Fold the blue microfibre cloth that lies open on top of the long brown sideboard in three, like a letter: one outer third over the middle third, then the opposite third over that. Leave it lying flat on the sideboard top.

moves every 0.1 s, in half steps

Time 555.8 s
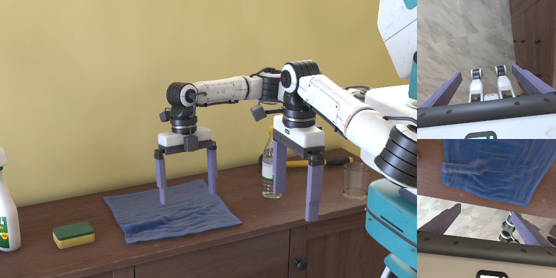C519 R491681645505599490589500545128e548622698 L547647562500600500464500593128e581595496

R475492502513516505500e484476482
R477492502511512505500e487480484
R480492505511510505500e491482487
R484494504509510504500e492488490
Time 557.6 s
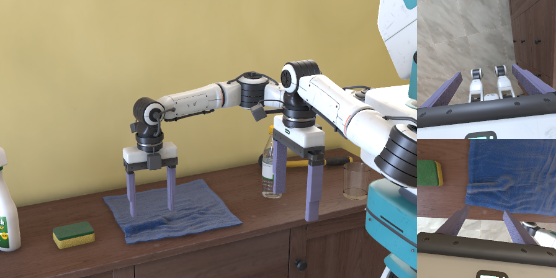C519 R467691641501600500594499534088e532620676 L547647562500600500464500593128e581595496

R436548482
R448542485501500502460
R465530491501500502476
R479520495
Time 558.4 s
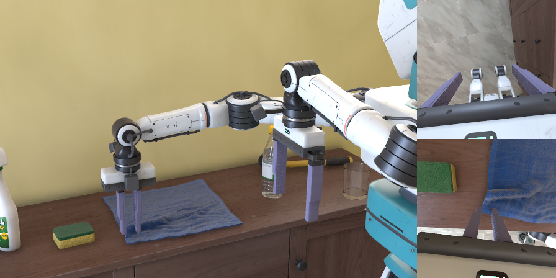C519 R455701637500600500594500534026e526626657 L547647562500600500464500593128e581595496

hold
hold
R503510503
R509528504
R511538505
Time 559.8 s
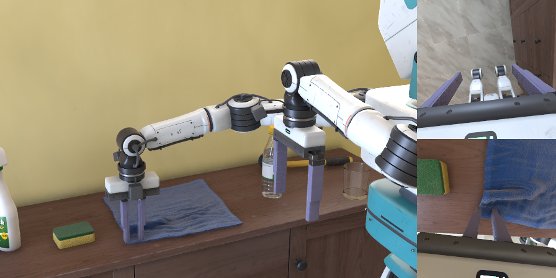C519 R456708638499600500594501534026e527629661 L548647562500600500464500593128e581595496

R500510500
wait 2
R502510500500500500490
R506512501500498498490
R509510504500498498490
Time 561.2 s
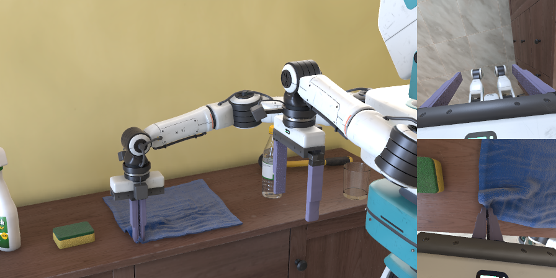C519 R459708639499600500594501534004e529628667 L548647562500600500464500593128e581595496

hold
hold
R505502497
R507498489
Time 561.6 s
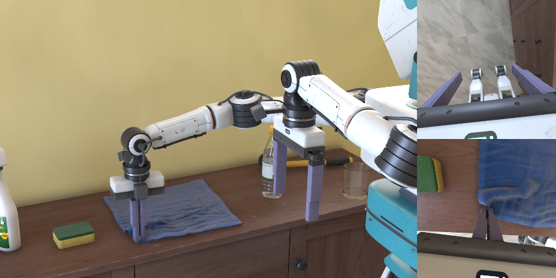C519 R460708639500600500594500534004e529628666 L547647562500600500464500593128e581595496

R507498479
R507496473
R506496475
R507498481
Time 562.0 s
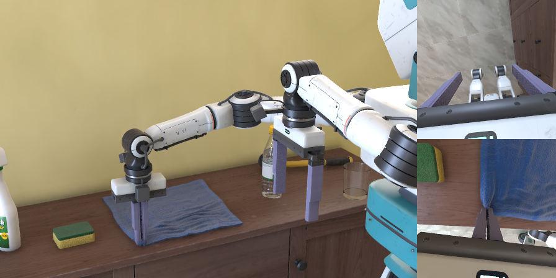C519 R461707634500600500594500534004e528628665 L547647562500600500464500593128e581595496

R505500489
hold
hold
hold
R498494510
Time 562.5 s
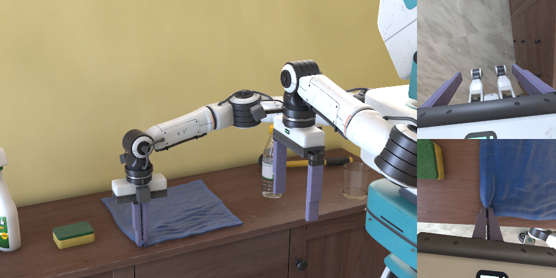C519 R462707633500600500594500534004e528628665 L547647562500600500464500593128e581595496

R497486522
R498474541
R507466555
R529466565
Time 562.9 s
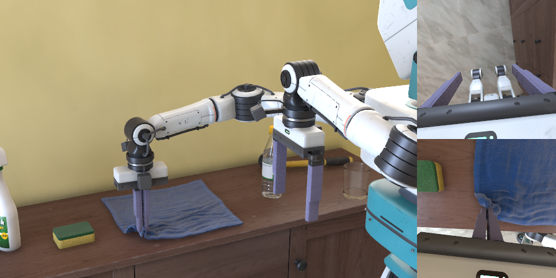C519 R463701643500600500594500534004e530625671 L547647562500600500464500593128e581595496

R552472565
R572484549
R586494528
R592504504
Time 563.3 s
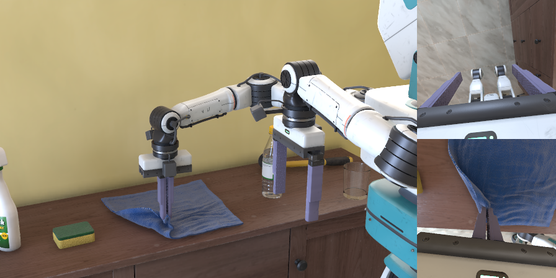C519 R479698652499600500594501534004e541623691 L547647562500600500464500593128e581595496

R590510487
R577516474
R560520467
R528520478
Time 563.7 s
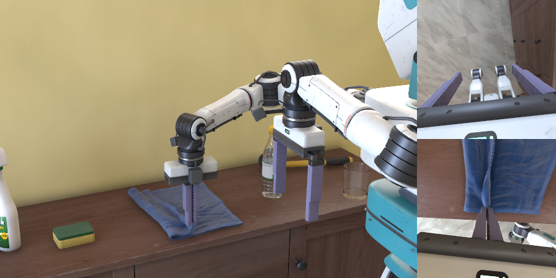C519 R494701646500600500594500534004e547624698 L547647562500600500464500593128e581595496

R500518492
R492512498
hold
hold
hold
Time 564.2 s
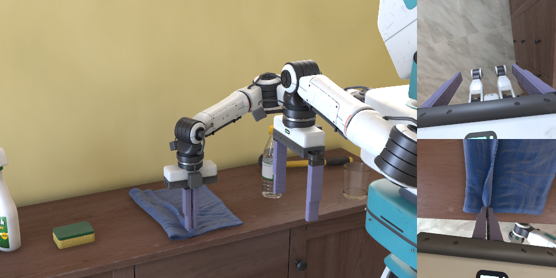C519 R493703646500600500594500534004e547624697 L547647562500600500464500593128e581595496

R500500500500500500514
hold
hold
hold
R500502502500500500518
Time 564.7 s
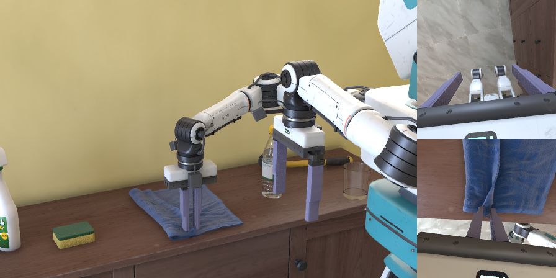C519 R493703646500600500594500534018e547624697 L547647562500600500464500593128e581595496

R503506503
R507508504
R514506503
R523500508
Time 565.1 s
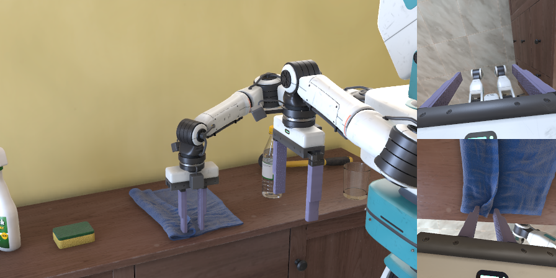C519 R495704647500600500594500534036e548625698 L547647562500600500464500593128e581595496

R536490519
R541480533
R518464552504500501500
R485450566510498502500
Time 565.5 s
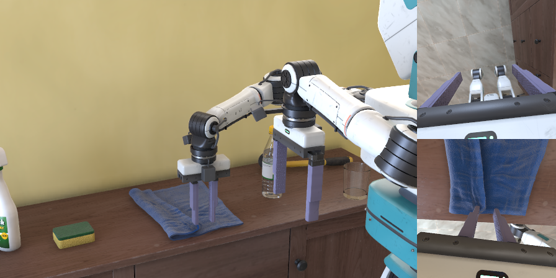C519 R501700654499600501594500534036e555624705 L548647562500600500464500593128e581595496

R461452575514498503500
R448464576513496505500
R441474578513496505500e495488495 Le500500500
R439480580515498506500
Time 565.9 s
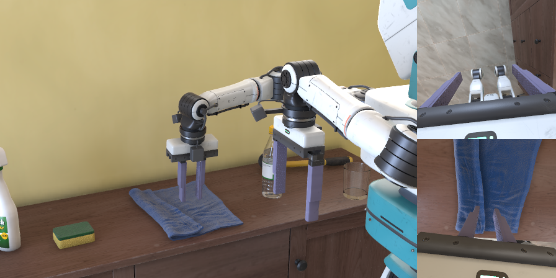C519 R491692671496599510593500537036e556622706 L547647562500600500464500593128e581595496

R437486579517498506500
R437496579517496506500
R435502579515496508500
R435508579515498508500
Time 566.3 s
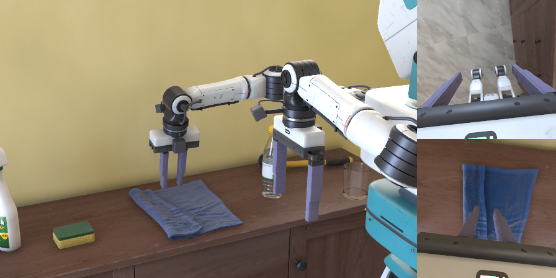C519 R477690688491597521592500539036e552621703 L547647562500600500464500593128e581595496

R435514579516498508500
R439522578515496506500
R448530567511498505500
R458532551
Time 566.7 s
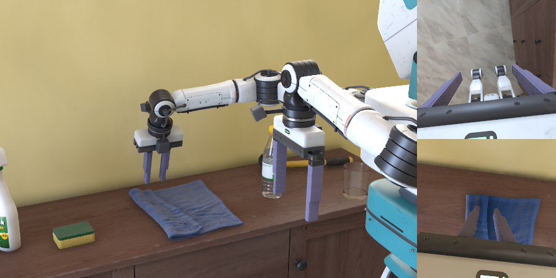C519 R464694704488595530592499540036e546623697 L547647562500600500464500593128e581595496

R473528533503498503500
R485522519
hold
R498504501
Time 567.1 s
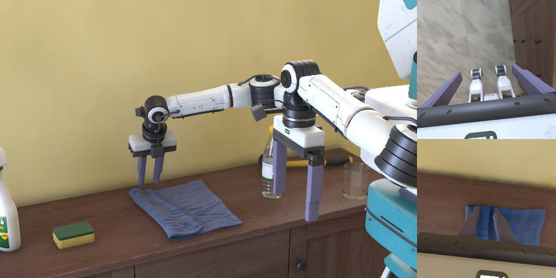C519 R461699709487594531591500541036e544625694 L547647562500600500464500593128e581595496

hold
hold
R498518501
R497534503
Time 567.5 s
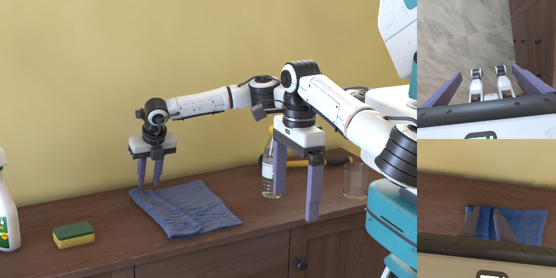C519 R460701710486594531591500541036e544625694 L547647562500600500464500593128e581595496

R498534501
R500524502
R500514500
R500508500500500500490
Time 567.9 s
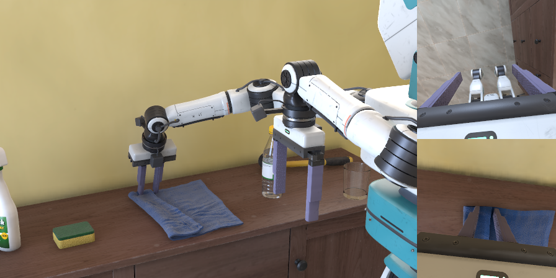C519 R460706710486594531591500541036e543628693 L547647562500600500464500593128e581595496

R494502499
R493500496500500500481
R491502496
R491502496500500500473
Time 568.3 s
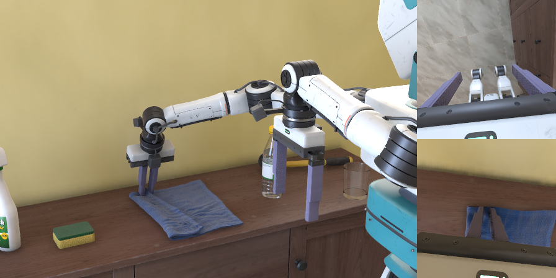C519 R458706709486594531591500541010e541628691 L547647562500600500464500593128e581595496

R491500496
R491500496500500500495
R491502496500500500495
R492502498
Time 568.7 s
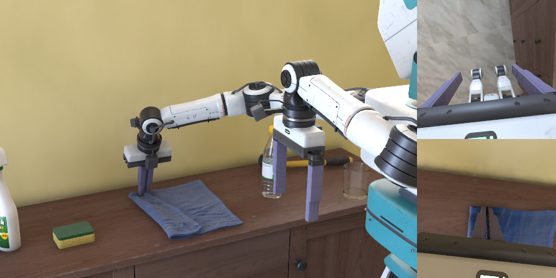C519 R457706708487594531591500541005e540628689 L547647562500600500464500593128e581595496

R494500499
hold
hold
hold
R503496503
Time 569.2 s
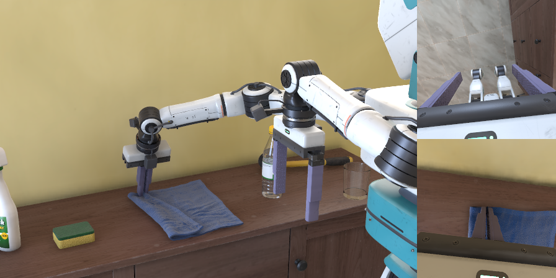C519 R456706708487594531591500541005e539629688 L547647562500600500464500593128e581595496

R507490506
R518484511
R529480517e528480538
R536490521
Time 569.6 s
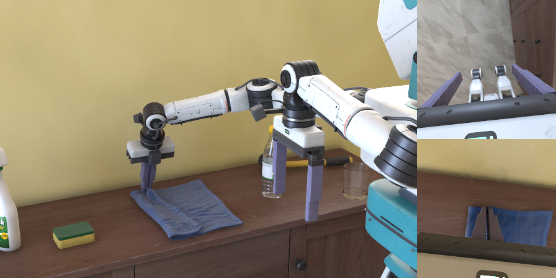C519 R460703711486594531591500541005e543626693 L547647562500600500464500593128e581595496

R536502519
R527508515
R516508508
R508506502
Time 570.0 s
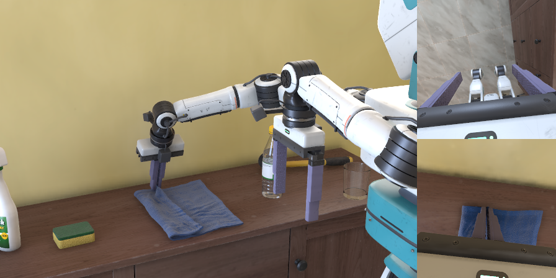C519 R466704714486594531591500541005e548625699 L547647562500600500464500593128e581595496

hold
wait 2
R500500500500500500514
R501500502500500500531
R503504503
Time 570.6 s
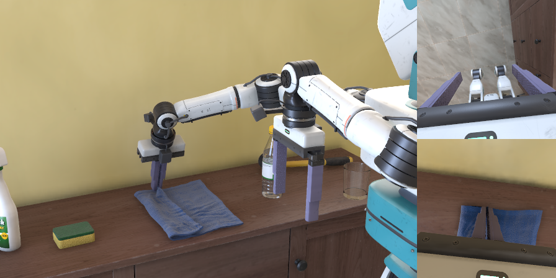C519 R466704714487594531591500541005e549625699 L547647562500600500465500593128e581595497

R507506504
R515504506
R524500512500500500503
R542492521500502500500
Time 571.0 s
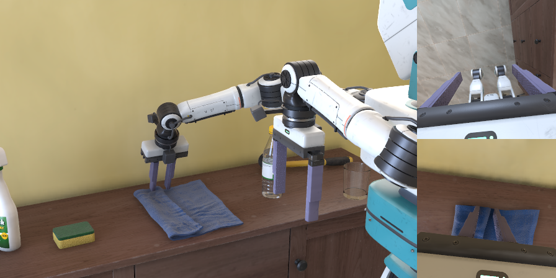C519 R469705715487594531591500541036e552625702 L547647562500600500464500593128e581595497

R561484528500502500490
R575472539500504500500
R580468545498504500500
R575484546498504500500
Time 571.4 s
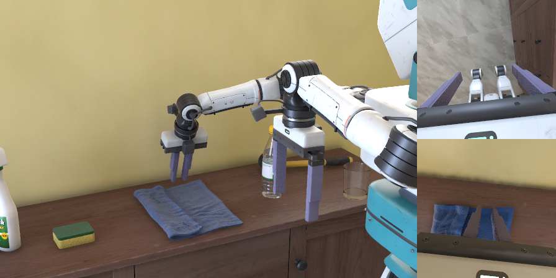C519 R485699723487594531592500538026e567624713 L547647562500600500464500593128e581595496

R564506543
R544516532500502498500
R527514517
R513508505
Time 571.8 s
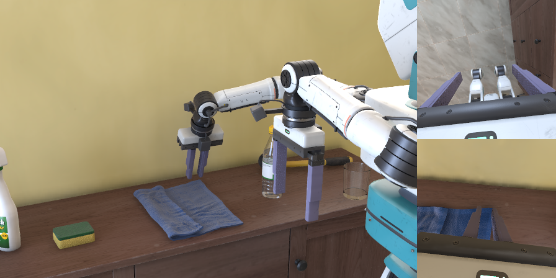C519 R495701730487594531593500537026e577624717 L547647562500600500464500593128e581595497

R503504503
hold
hold
R500502498
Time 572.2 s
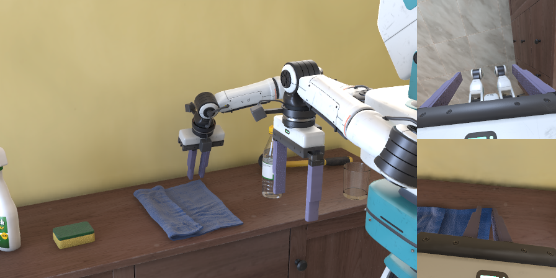C519 R495702730488594532593500537026e577624717 L547647562500600500464500593128e581595497

R501514496
R500528494
R499526496
hold
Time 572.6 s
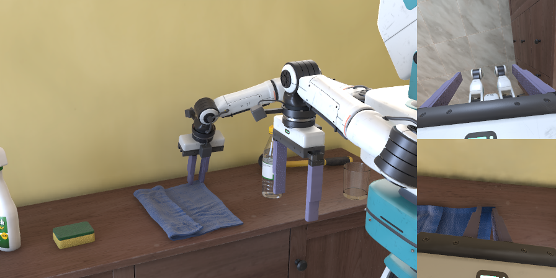C519 R495706729488594532593500537026e576624717 L547647562500600500464500593128e581595497

hold
R500500500
R500502500
R500504500500500500490
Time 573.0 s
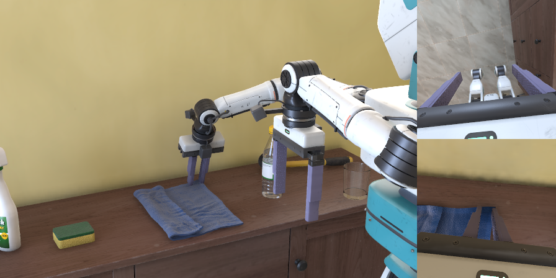C519 R495707729488594532593500537026e576624717 L547647562500600500464500593128e581595496

R496504499500500500490
R492502498500500500490
R491502496
R491504496500500500490
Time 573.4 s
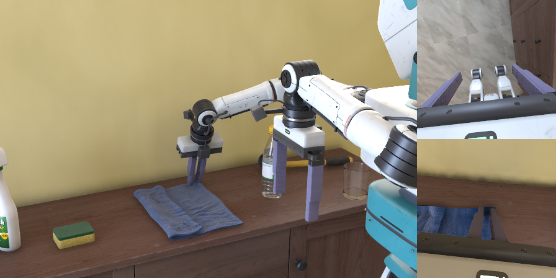C519 R494707729488594532593500537010e575624716 L547647562500600500464500593128e581595496

R491504496500500500492
R490504498500500500495
R492504498
R494502499
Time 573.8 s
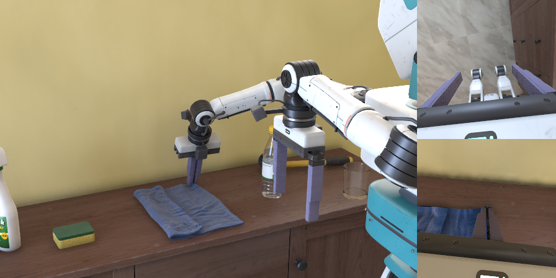C519 R492707728488594532593500537004e573624715 L548647562500600500464500593128e581595496

hold
hold
R500504500500500500490
hold
R500502498
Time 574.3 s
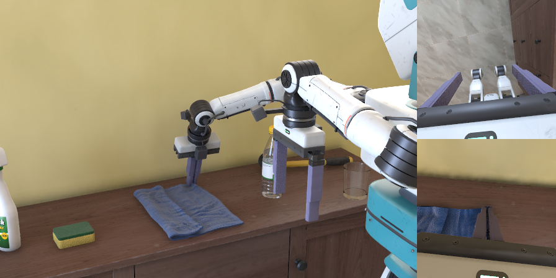C519 R492707728488594532593500537004e572624715 L548647562500600500464500593128e581595496

R500498492
R500490482
R498478467501500502500
R493468453503500503500
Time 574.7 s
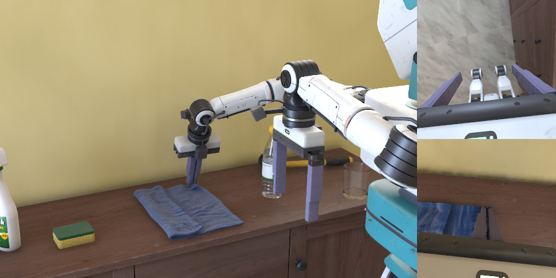C519 R492705724487594532593500537004e573624715 L547647562500600500464500593128e581595497

R476466440504500501500
R456472437504500501500
R437482447504500501500
R425490461504500501500
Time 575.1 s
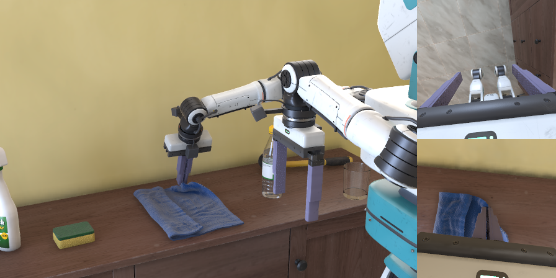C519 R483698712486593535593500537004e563624711 L547647562500600500464500593128e581595497

R418500482505500503500
R413508503
R412508515505498503500e433502440
R419508521505498503500
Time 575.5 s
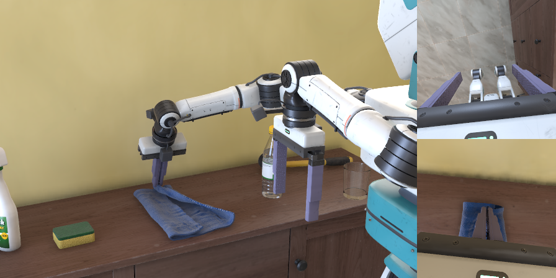C519 R465700711485592538593500537004e548625698 L547647562500600500464500593128e581595496

R446508528505498503500
R478512532503500503500
R500508518503500503500
R511506499
